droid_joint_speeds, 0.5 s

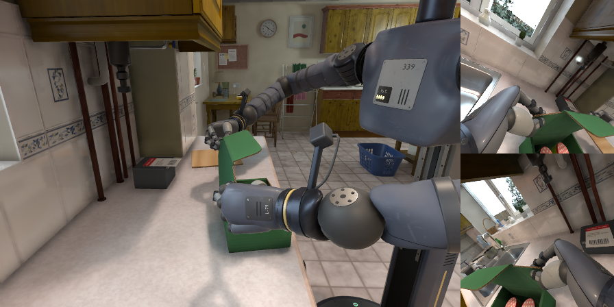R joints 44 69 -68 113 -6 -2 149, 538 -166 1084, 17 93 -34, 99 -16 5, 0, tips 15 39 124, 21 51 126, 7 52 124, -10 41 57, -21 41 52. L joints 69 59 -92 98 4 13 144, 572 123 1083, -4 -94 -34, -100 6 -5, 0, tips 15 -36 124, 25 -48 125, 7 -49 124, -10 -41 57, -21 -40 52. Torso joints 800. Base. Camera 680 547 1305, -22 -92 -32, -97 24 -1

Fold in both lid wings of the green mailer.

[-0.88, -0.26, 0.71, 0.47, -0.49, -1.04, 0.12, 1.00, 0.000, 0.000, 0.000, 0.000, 0.000, 0.000, 0.000, 0.000, 0.000, -0.002, 0.003, -0.001, -0.001, 0.002, -0.002, -1.28, -0.07, 1.30, 0.58, -0.20, -1.00, -0.24, 1.00, 0.000, 0.000, 0.000, 0.000, 0.000, 0.000, 0.000, 0.000, 0.000, 0.000, 0.000, 0.000, -0.001, -0.003, -0.003, 0.000, 0.000, 0.000, 0.000]
